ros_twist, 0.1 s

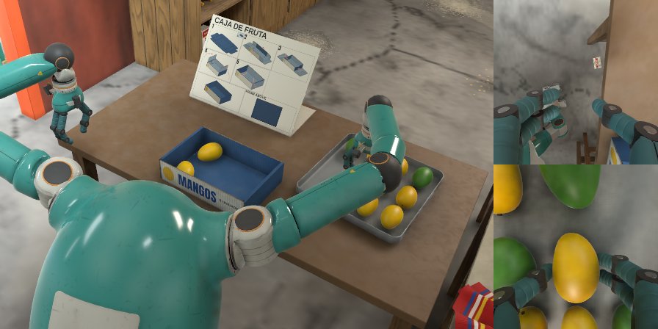R 611 -431 831, 0 1 -100, 35 94 1, 48, tips 0 -33 145, 12 31 147, -12 33 147. L 353 358 953, -1 0 -100, 95 -30 -1, 39, tips 0 29 145, 12 -27 146, -12 -27 146. Base. Camera -627 -400 1839, 74 19 -64, 29 -96 5

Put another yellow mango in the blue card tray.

right_twist: {linear: {x: 0.002, y: 0.001, z: 0.207}, angular: {x: 0.00, y: 0.00, z: 0.00}}
right_gripper: {position: 0.031}
right_thumb: {thumb_x: 0.000, thumb_y: 0.000, thumb_z: 0.000}
right_index: {index_x: 0.000, index_y: 0.000, index_z: 0.000}
right_middle: {middle_x: 0.000, middle_y: 0.000, middle_z: 0.000}
left_twist: {linear: {x: 0.000, y: 0.000, z: 0.000}, angular: {x: 0.00, y: 0.00, z: 0.00}}
left_gripper: {position: 0.039}
left_thumb: {thumb_x: 0.000, thumb_y: 0.000, thumb_z: 0.000}
left_index: {index_x: 0.000, index_y: 0.000, index_z: 0.000}
left_middle: {middle_x: 0.000, middle_y: 0.000, middle_z: 0.000}
cmd_vel: {linear: {x: 0.000, y: 0.000}, angular: {z: 0.00}}
